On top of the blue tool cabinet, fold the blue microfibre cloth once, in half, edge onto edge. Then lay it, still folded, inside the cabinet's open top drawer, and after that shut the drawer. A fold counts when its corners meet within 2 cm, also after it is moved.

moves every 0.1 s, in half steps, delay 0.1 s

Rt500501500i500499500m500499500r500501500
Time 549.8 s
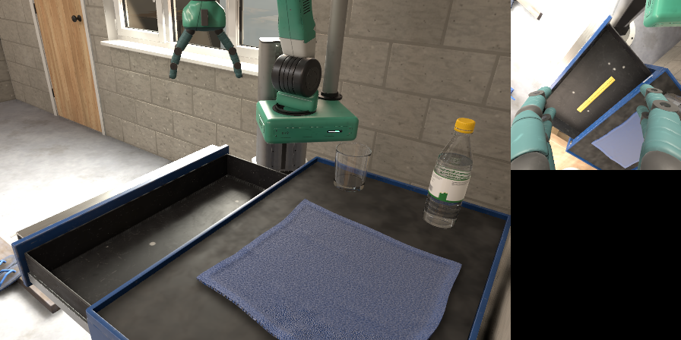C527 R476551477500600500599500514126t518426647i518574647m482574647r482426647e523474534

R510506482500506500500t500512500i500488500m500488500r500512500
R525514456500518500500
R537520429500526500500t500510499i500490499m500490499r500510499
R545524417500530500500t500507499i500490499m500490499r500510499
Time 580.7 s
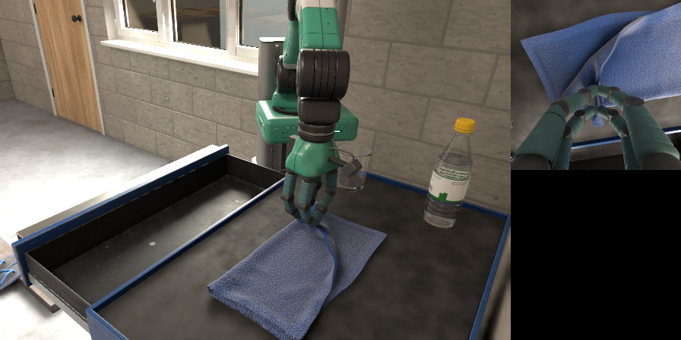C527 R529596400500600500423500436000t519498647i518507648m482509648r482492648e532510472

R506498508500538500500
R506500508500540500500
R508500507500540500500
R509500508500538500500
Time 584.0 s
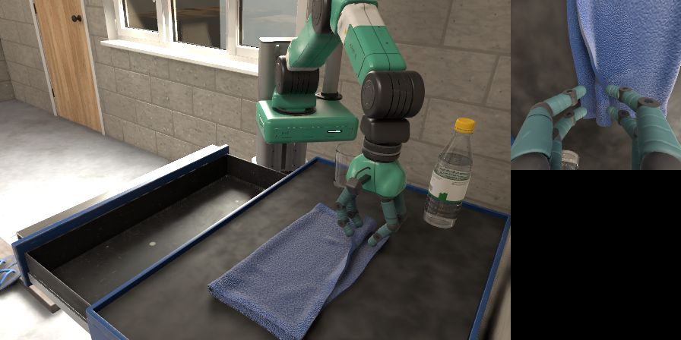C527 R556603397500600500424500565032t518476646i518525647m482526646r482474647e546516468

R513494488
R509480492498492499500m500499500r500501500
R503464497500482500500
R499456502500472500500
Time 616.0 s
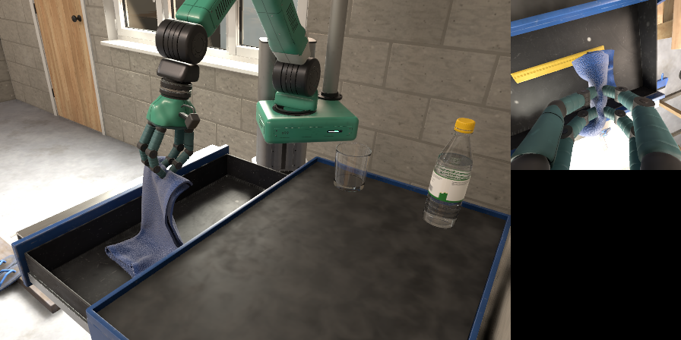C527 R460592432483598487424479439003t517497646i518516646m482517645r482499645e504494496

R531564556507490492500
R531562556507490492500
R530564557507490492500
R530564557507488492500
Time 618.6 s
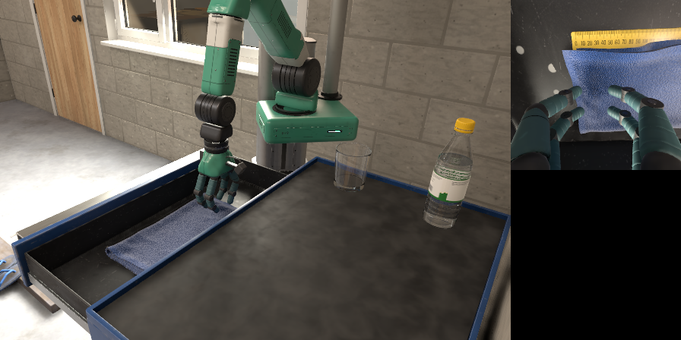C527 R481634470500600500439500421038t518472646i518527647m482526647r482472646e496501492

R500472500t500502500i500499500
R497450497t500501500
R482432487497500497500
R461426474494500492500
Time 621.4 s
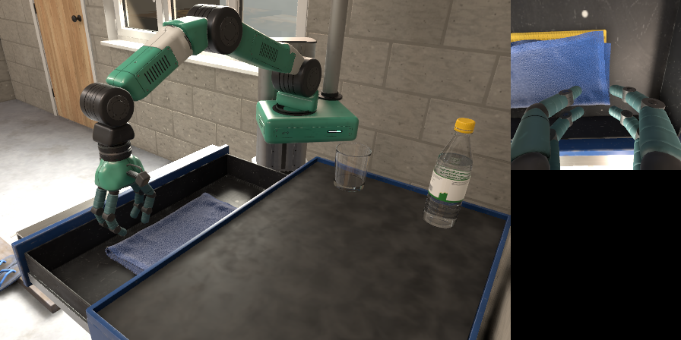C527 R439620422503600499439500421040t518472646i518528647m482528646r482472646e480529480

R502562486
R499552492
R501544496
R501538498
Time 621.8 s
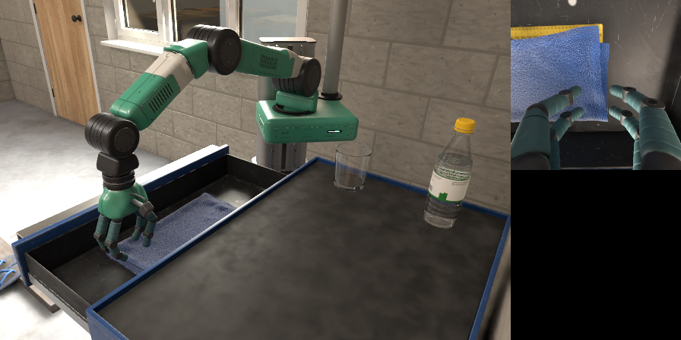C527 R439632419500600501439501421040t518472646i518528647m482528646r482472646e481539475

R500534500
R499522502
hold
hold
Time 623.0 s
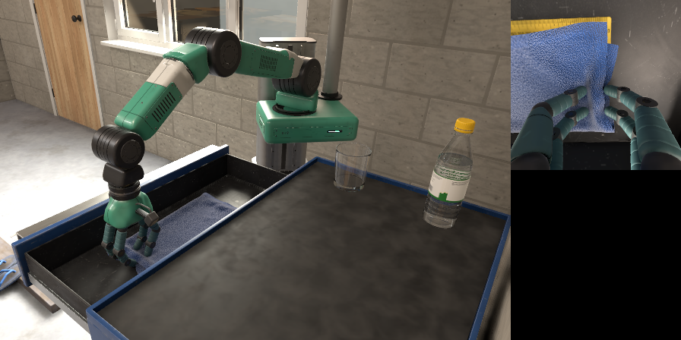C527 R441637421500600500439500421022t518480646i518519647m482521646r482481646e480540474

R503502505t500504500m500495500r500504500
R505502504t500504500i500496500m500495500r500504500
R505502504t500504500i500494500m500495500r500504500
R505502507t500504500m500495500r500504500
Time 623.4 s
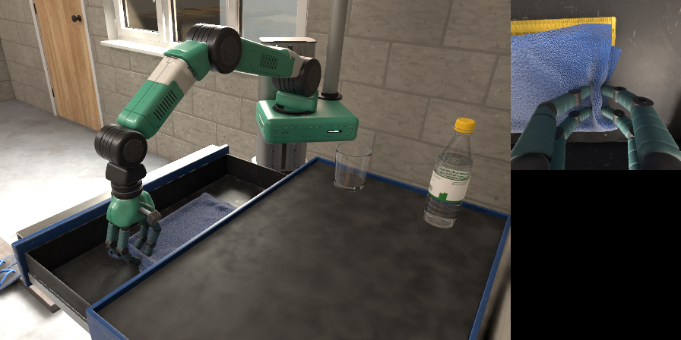C527 R441637422500600500439500421013t518486646i518515647m482516647r482486646e481538475

R503502505t500504501i500494500m500495500r500504501
Rt500504500i500493499m500495500r500504501
R502502501t500505500i500492499m500494499r500504500
Rt500506500i500491499m500493499r500506500
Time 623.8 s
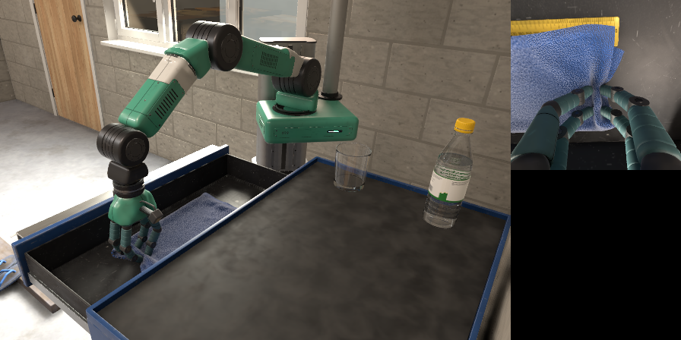C527 R442637423500600500439500421007t518489647i518512648m482513648r482489647e481537475

R500502500t500502499i500496498m500492498r500506499
R498494499m500497499r500504500
R498486499t500515493i500477489m500480490r500518491
R498478496t500526487i500463479m500465480r500533480
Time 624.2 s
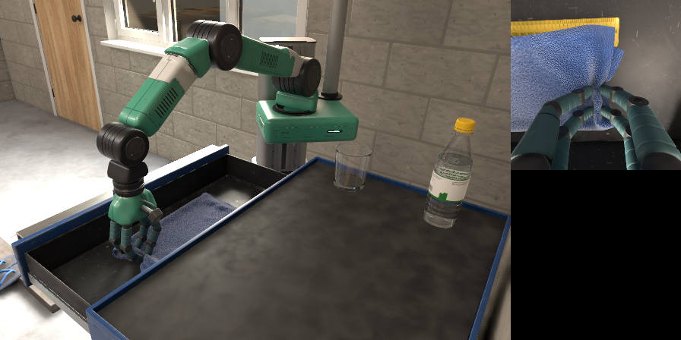C527 R442636423500600500439500421006t518489647i518512648m482513648r482491648e481537475

R498476496t500533480i500455468m500456468r500541469
R498484496m500457469
hold
R500498500r500539472
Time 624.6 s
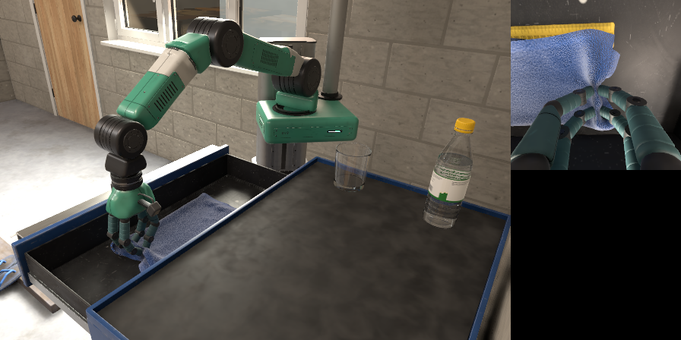C527 R442633422500600500439500421001t518491647i518509647m482511647r482494646e481535476

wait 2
Rt501498497i500493495m500490495r500506496
Rt501486499i500507499
Rt501486499m500490495
Rt500485501i500510501r500508495
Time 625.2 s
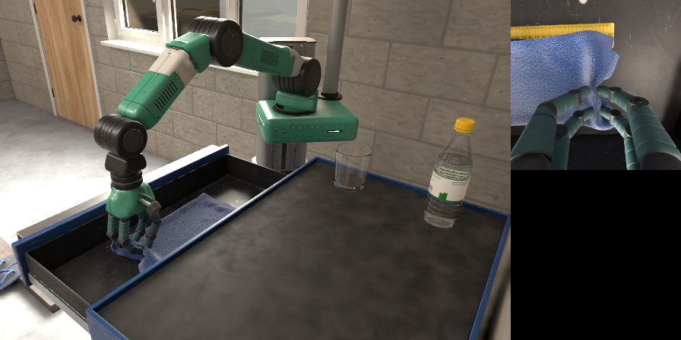C527 R442633422500600500439500421011t518482646i518510645m482511647r482492645e481535476

Ri500511501m500489495r500509495
Rt500495500i500511501
Ri500512501m500489495
Ri500512501
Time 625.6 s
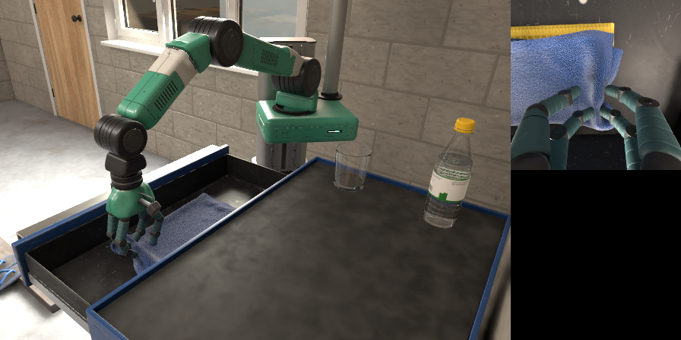C527 R442633422500600500439500421036t518471647i518523647m482511647r482492645e481535476

Ri500512500
Ri500509499
Ri500506499
Rm500489495
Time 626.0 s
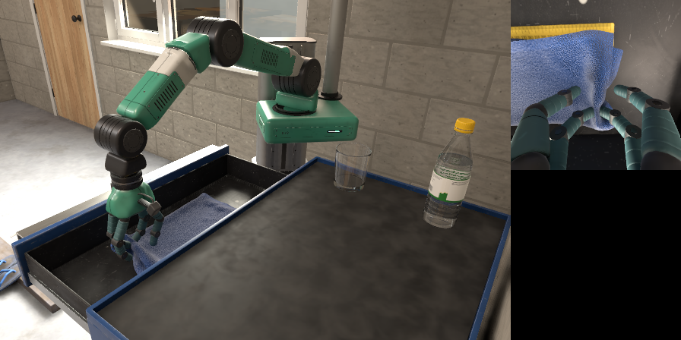C527 R442633422500600500439500421049t518471646i518536647m482511647r482492645e481535476

hold
R496498502
R488496505
R481496507
R479498509
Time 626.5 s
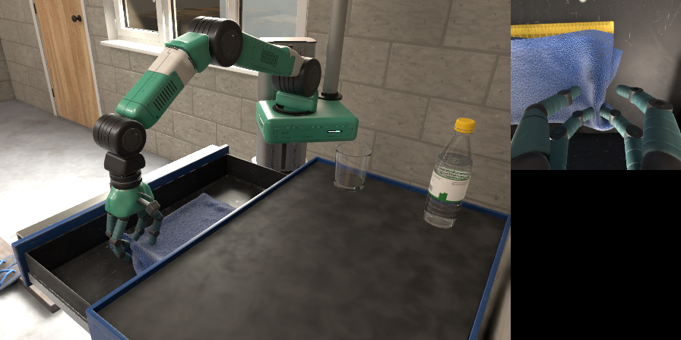C527 R441632423500600500439500421051t518471646i518538646m482511647r482492645e481535476

R479502509
R479504509
R483506507
R492502503
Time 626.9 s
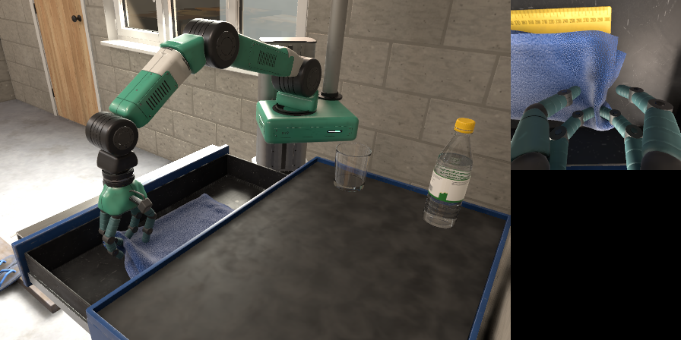C527 R436632424500600500439500421051t518471646i518538646m482511647r482492645e479536477

hold
hold
hold
R505508497
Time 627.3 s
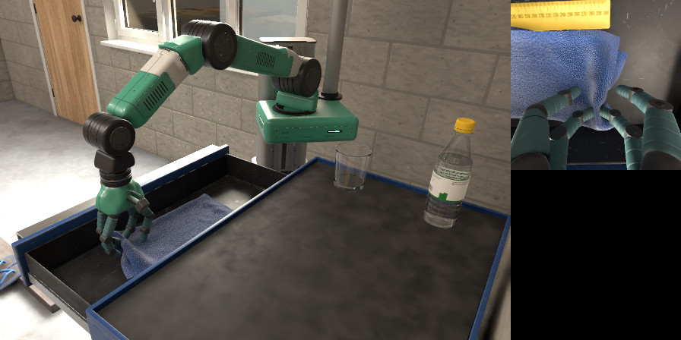C527 R435633425500600500439500421051t518471646i518538646m482511647r482492645e478537478

R511514494
R515520492
R514518493
R508512497
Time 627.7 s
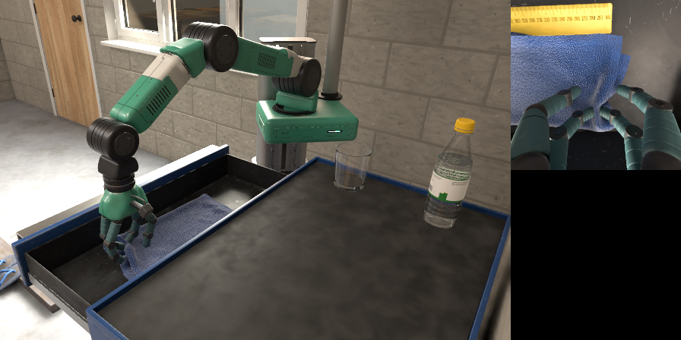C527 R438635424500600500439500421051t518471646i518538646m482511647r482492645e479538477

hold
hold
hold
R501498498t500492500i500499500m500530499r500467501
R500496497t500481500i500510500m500548497r500449499
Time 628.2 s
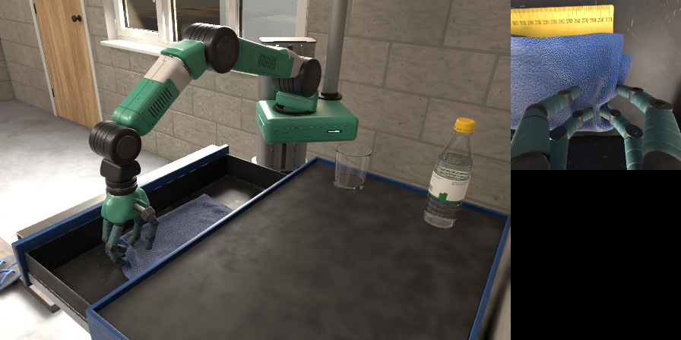C527 R438636423500600500439500421051t518470646i518538646m482511646r482491645e479538476

R497496495m500549496r500450498
R494496492m500520499r500480499
R492496491m500500501r500501501
R492496491m500492502
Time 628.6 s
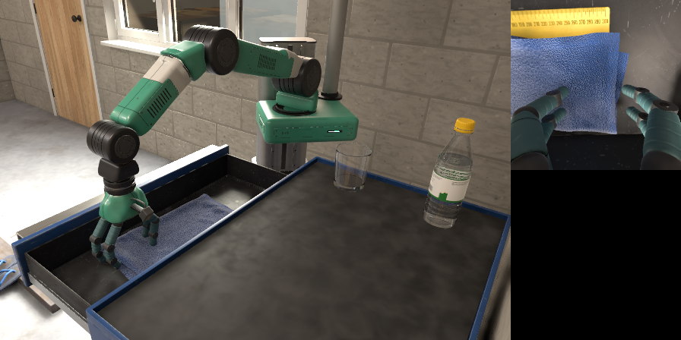C527 R437636422500600500439500421078t518452646i518547647m482555645r482445645e479539476

R492496491r500505501
R492492491
R497474495500492500500
R498454499500482500500r500501500
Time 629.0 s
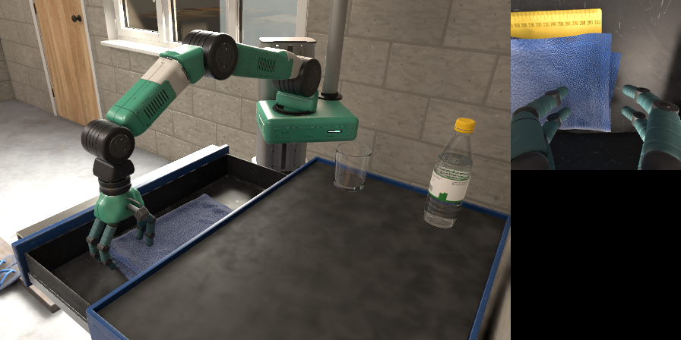C527 R436634420500600500440501420079t518452646i518547646m482549646r482451646e478542475

R500448500500472500500
R501458498500466500500
R501474496500464500500
R500484494500462500500
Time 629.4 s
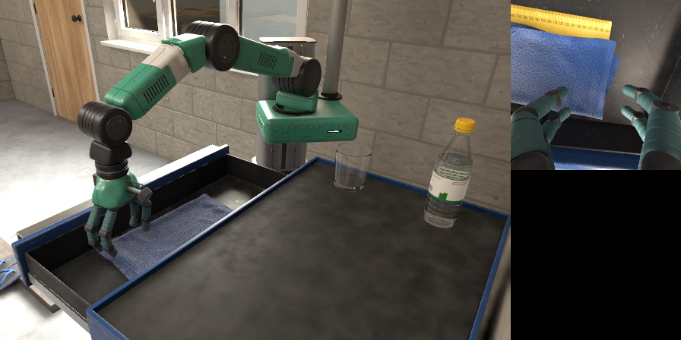C527 R436625420500600500457500410079t518452646i518547646m482548646r482452646e479537476

R498490493500462500500
R498492493500462500500
R500494494500462500500
R500492494500460500500
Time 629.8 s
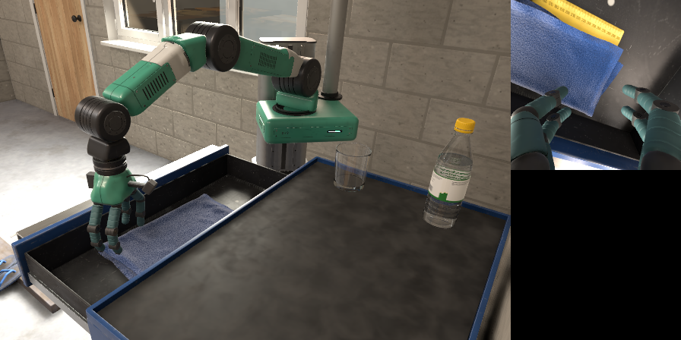C527 R436623419500600500479500402079t518452646i518547646m482548646r482452646e480538476

R500492494500462500500
R498492493500462500500
R498494493500462500500
R500494494500460500500
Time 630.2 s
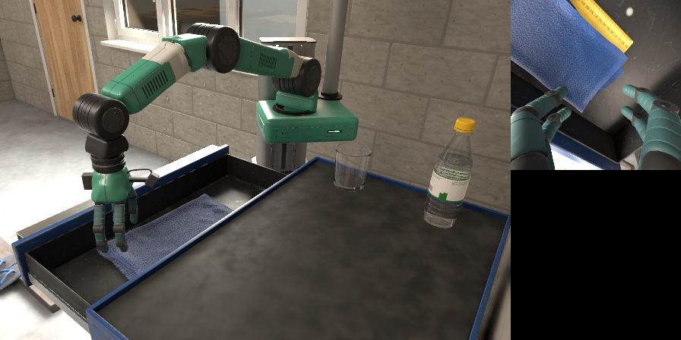C527 R435621418500600500510500401079t518452646i518547646m482548646r482452646e480538476

R500492494500462500500
R500490494500462500500
R498492493500462500500
R498492493500462500500
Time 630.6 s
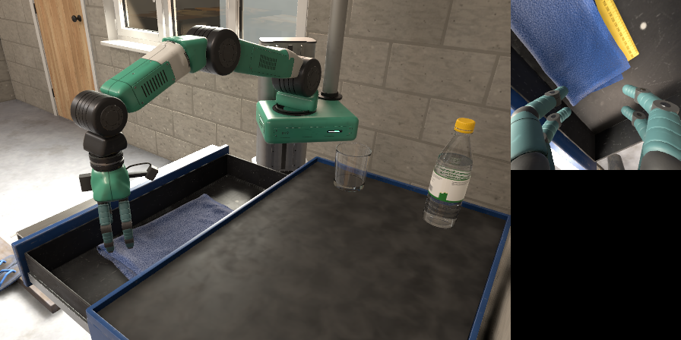C527 R435619416500600500537500407079t518452646i518547646m482548646r482452646e480539475

R498492496500462500500
R498492496500462500500
R498494496500466500500
R500496494500474500500
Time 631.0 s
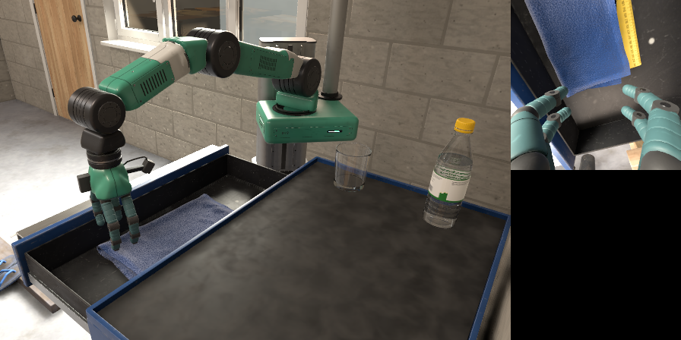C527 R435618415500600500560500420079t518452646i518547646m482548646r482452646e480541475

R500496497500484500500
hold
R500500500
hold
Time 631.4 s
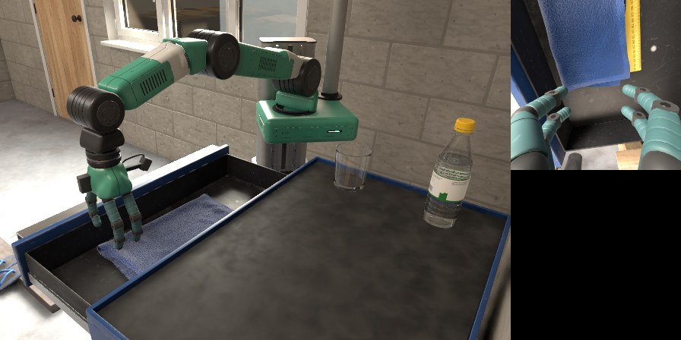C527 R435617415500600500568500427079t518452646i518547646m482548646r482452646e480541474

hold
R494526492498502506500
R486550485495502512500
R484566481494502513500
R483562483494502513500
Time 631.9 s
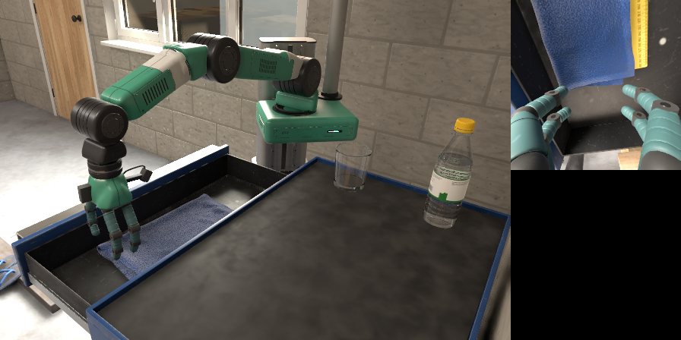C527 R433624413495600498567502426079t518452646i518547646m482548646r482452646e480543474

R491554489
R495544493
R498538499499500502500
R498532499
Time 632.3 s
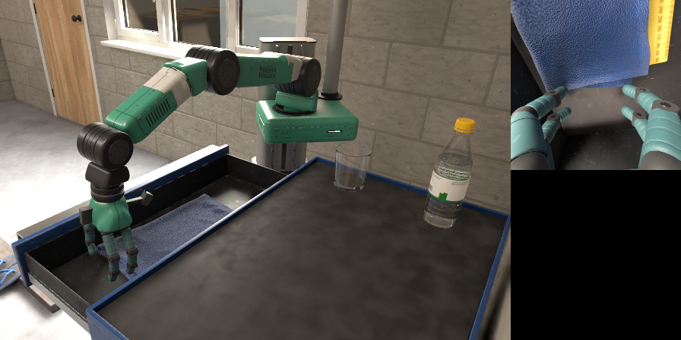C527 R431635411490599496567504425079t518452646i518547646m482548646r482452646e480550472

R500520500
R500508500
hold
hold
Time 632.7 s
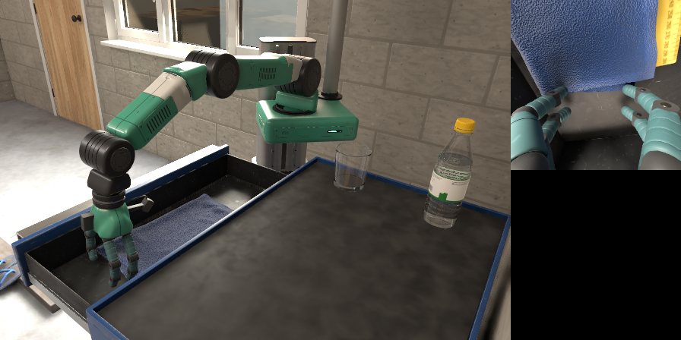C527 R431637411490599496567503425080t518452646i518547646m482548646r482452646e479551472

Rt500491500
Rt500496502i500501501
Rt500496502
Rt500496501
Rt500494501
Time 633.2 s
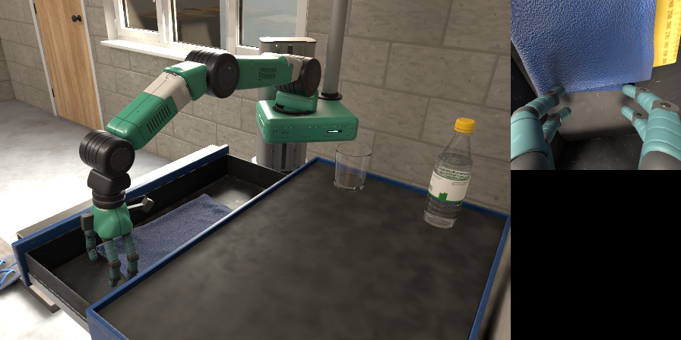C527 R431637411490599495567503425084t518447648i518547647m482548646r482452646e479551472

Rt500493500
Rt500493500
Rt500492499
Rt500492499
Rt500492499
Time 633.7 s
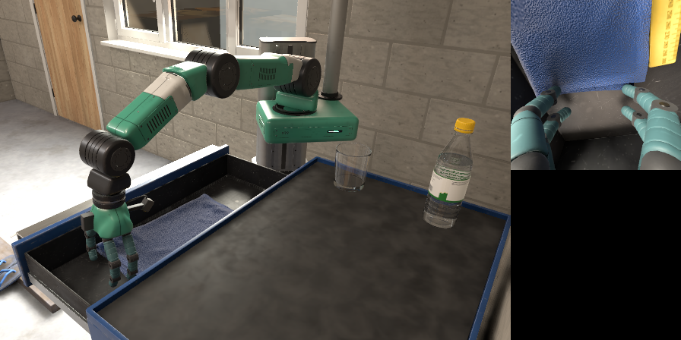C527 R431637411490599496566503425091t518439649i518547647m482548646r482452646e480551472

Rt500493499
Rt500493499
Rt500493499
Rt500492498
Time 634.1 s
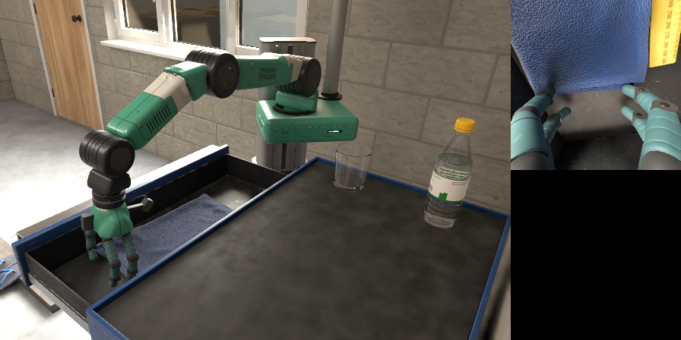C527 R431637411490599495567503425099t518431648i518547647m482548646r482452646e479551472

Rt500492497
Rt500492497
Rt500494498
hold
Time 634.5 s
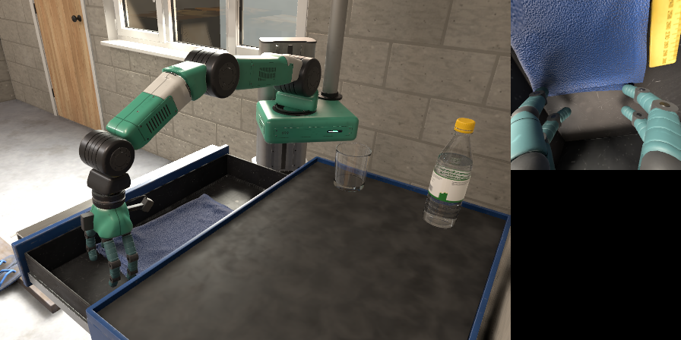C527 R431637411490599495567503425109t518421645i518547647m482548646r482452646e479551472

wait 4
Rt500501500
hold
hold
hold
R500490500t500509502i500508500m500507500r500493500
R500478500500502500500t500521502
R500472500t500521502
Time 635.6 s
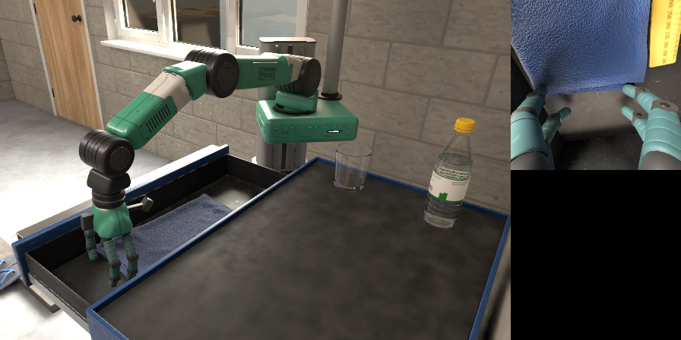C527 R431637411490599495567503425110t518422645i518549647m482550646r482450646e479551472

R500474500t500510501i500489499m500488500r500512500
R499480502t500514502i500470498m500469498r500531498
Rt500503500i500498500m500497500r500503500
R497496503i500513500m500513500r500487500
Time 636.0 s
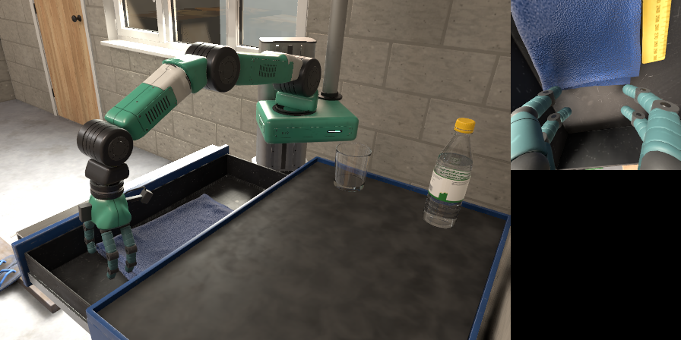C527 R431632411490599495566503425082t518444648i518542646m482542646r482458646e480548472

R497500503
R496500505t500499499
hold
R496500502
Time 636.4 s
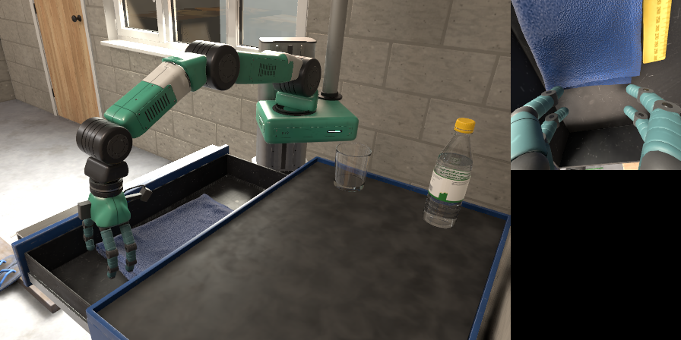C527 R431631411490599495566503425093t518445647i518554647m482554647r482447647e480547473

R496500502
R497500503
R497500503
R499504502
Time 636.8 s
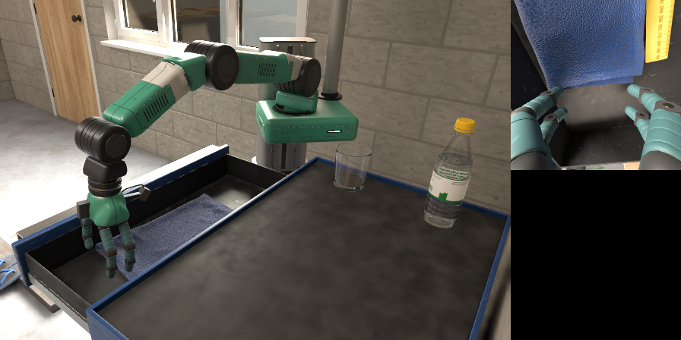C527 R430631412490599495566503425093t518445646i518555647m482554647r482446647e479547473

R500510500
R500516500
R500520500
R500520500
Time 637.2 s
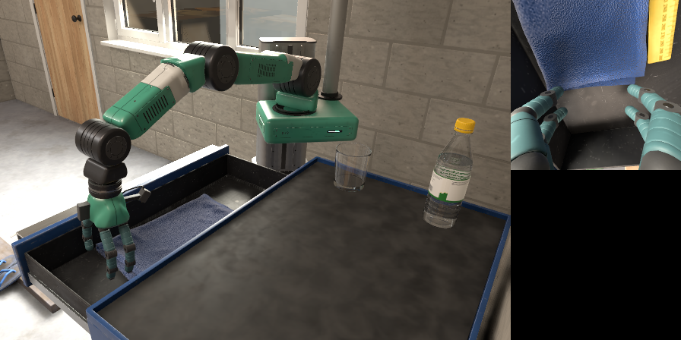C527 R430633412490599495566503425093t518445646i518555647m482554647r482446647e479548473

R500518500
R500516500
R500514500
R500508500
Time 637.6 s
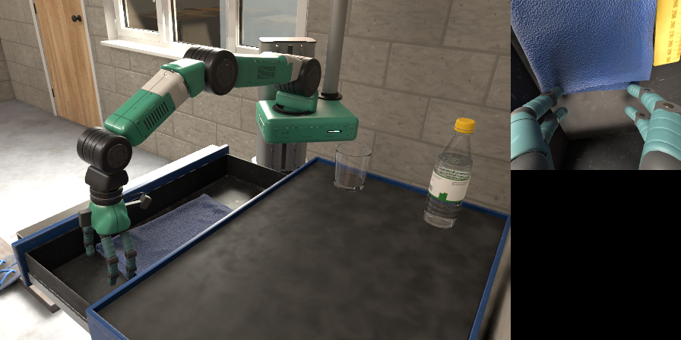C527 R430637412490599495566503425093t518445646i518555646m482554647r482446647e479550473

hold
hold
R501504498500498500500t500489500i500512500m500511500r500489500
R503504500t500486500i500515500r500488500
R503504500t500486499i500515499m500509500r500491500
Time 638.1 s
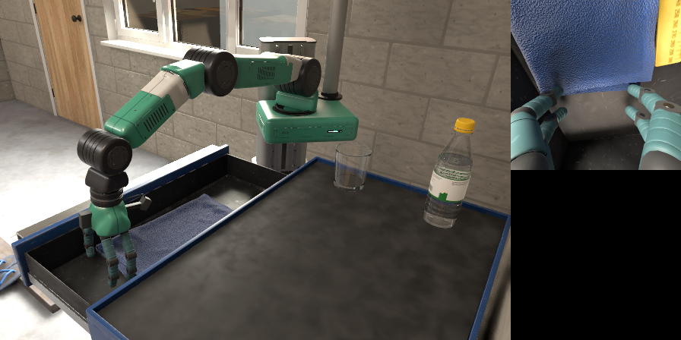C527 R430637412491599495566503425098t518443647i518557647m482557647r482443647e478551472

R504504498500498500500t500491499i500511499
Rt500494498i500508498
R504504498502498501500t500497499i500504499
R503502500502498501500i500502499
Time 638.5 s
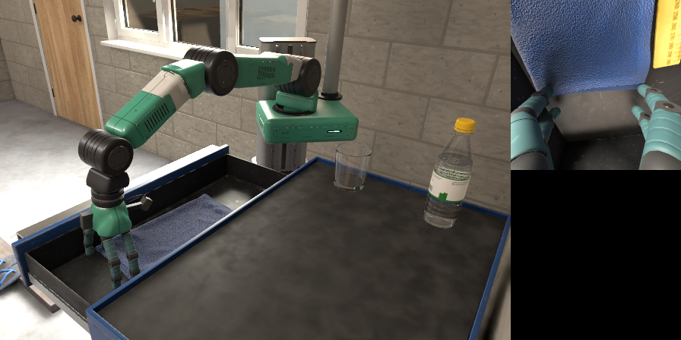C527 R430637412491599495567502426125t518429646i518570646m482566647r482434647e479550472

R503502500500498500500i500500499
R503502500t500506502i500496502m500495501r500504501
Rt500512503i500488504m500489502r500511502
Rt500516503i500482505m500483503r500517503
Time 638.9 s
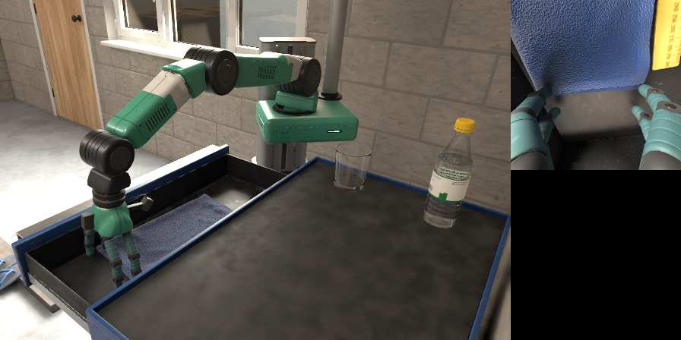C527 R431638412491599495568503427125t518429646i518571646m482565647r482435647e479550472

Rt500514502i500482504m500485502r500515502
Rt500508501i500488502m500492501r500508501
Rt500503500i500495500m500501499r500500499
Ri500499499m500504499r500496499
